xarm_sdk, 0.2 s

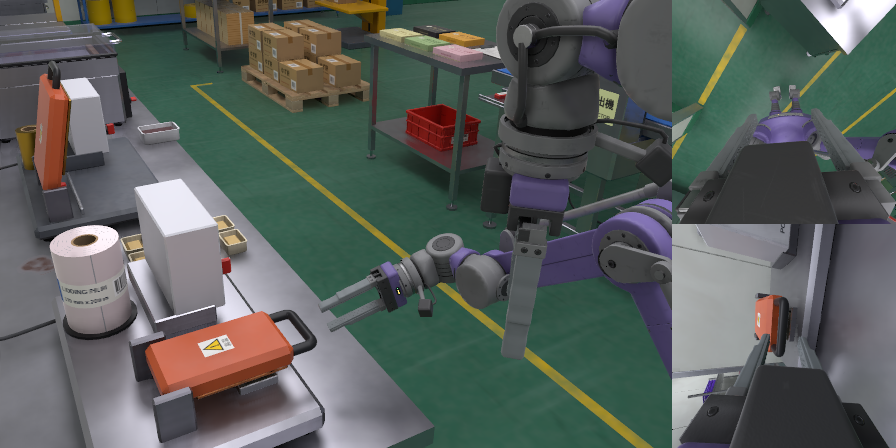R 577 -412 987, 78 53 -34, -24 -24 -94, 41. L 286 -13 1333, 0 0 -100, 0 -100 0, 80. Camera 312 458 1653, 25 -85 -47, -96 -28 0
right.set_servo_cartesian([577.0, -412.5, 987.2, -109.7, -3.4, -54.8])
right.set_gripper_position(436)
left.set_servo_cartesian([286.2, -12.7, 1332.8, 180.0, 0.0, 0.0])
left.set_gripper_position(850)

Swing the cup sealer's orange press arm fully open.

right.set_servo_cartesian([581.0, -408.1, 986.2, -109.8, -3.4, -54.7])
right.set_gripper_position(393)
